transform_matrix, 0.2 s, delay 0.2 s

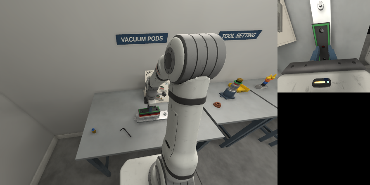R 455 -10 112, -1 0 -100, -100 0 1, 29. Base. Camera 6 138 691, 74 -11 -67, -15 -99 0
matrix: -0.004 -1.000 -0.006 0.455 -1.000 0.004 0.000 -0.010 0.000 0.006 -1.000 0.112; gripper: 0.029
base: 0.000 0.000 0.000

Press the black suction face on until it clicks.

matrix: -0.005 -1.000 -0.006 0.455 -1.000 0.005 0.000 -0.010 0.000 0.006 -1.000 0.112; gripper: 0.007
